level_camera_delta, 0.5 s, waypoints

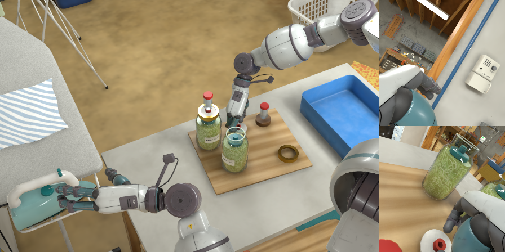R 133 1454 1353, -2 100 -3, -48 -3 -88, 20, tips 24 30 133, 25 87 135, 8 54 93. L -291 1008 758, -73 31 61, 68 31 66, 119, tips 21 14 152, 30 -130 154, 6 -130 154. Base. Camera 1481, -3 73 68, 100 4 0

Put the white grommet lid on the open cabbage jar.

R500502500500500500495t500505500i500496501m500500501 L500499499t500500500m500500500 B500500500
